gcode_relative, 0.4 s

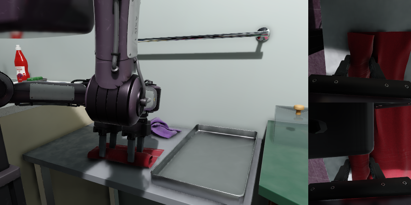R 335 -51 742, -24 0 -97, 97 0 -24, 44. L 330 62 741, -25 0 -97, 97 0 -25, 44. Base. Camera -257 -432 1104, 86 44 -25, 44 -90 -4

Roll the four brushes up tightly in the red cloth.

T1 G91 G1 X1.2 Y-0.2 Z1.0 A-0.3 B-9.6 C0.2 S72.8
T2 G91 G1 X0.8 Y0.2 Z0.3 A-0.1 B-9.5 C0.0 S74.4
